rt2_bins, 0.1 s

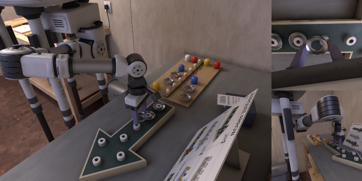R 548 -153 83, 0 1 -100, -4 -100 -1, 53. Base. Camera 831 -654 597, -42 72 -56, 89 46 -7

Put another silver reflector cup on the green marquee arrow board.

0 126 125 127 128 128 128 155 128 128 128
